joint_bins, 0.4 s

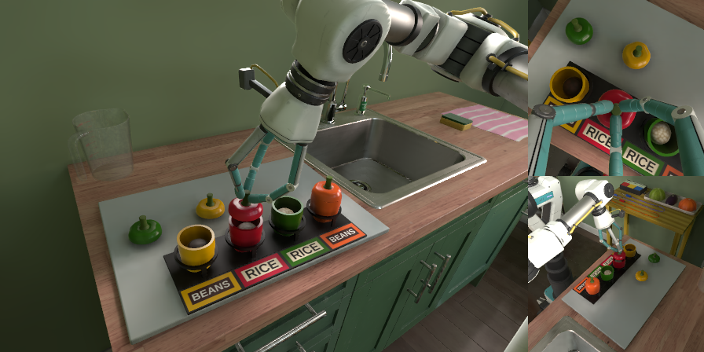R joints 102 21 -78 114 -97 90 2, 439 97 138, 33 20 -92, 6 -98 -19, 8, tips 0 -10 199, 9 5 199, -9 5 199. Torso joints 322. Camera 54 297 444, 73 -43 -53, -48 -88 6

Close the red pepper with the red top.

128 127 128 128 128 129 130 0 128 128 128 128 128 128 128 128 128 128
